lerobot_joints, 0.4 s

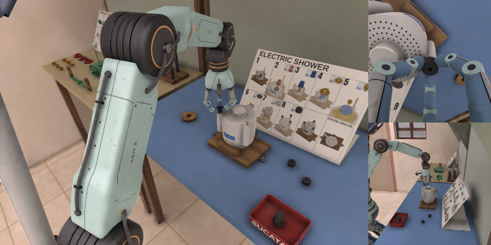R joints -9 19 83 -2 68 -82, 508 81 170, 0 0 -100, -3 100 0, 19, tips 0 -17 146, 17 8 146, -14 10 145. Torso joints 184. Camera -94 -310 658, 58 55 -60, 62 -77 -11
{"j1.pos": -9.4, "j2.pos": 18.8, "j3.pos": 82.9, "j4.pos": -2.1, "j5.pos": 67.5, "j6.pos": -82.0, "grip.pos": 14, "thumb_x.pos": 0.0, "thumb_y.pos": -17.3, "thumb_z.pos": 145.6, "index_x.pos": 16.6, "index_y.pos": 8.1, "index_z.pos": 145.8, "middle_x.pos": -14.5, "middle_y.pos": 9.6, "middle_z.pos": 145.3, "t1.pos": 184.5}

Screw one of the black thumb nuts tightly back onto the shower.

{"j1.pos": -9.3, "j2.pos": 18.9, "j3.pos": 82.5, "j4.pos": -1.7, "j5.pos": 68.1, "j6.pos": -32.0, "grip.pos": 3, "thumb_x.pos": 0.0, "thumb_y.pos": 1.7, "thumb_z.pos": 135.6, "index_x.pos": -9.2, "index_y.pos": -4.8, "index_z.pos": 128.9, "middle_x.pos": 7.5, "middle_y.pos": -5.3, "middle_z.pos": 130.4, "t1.pos": 184.5}
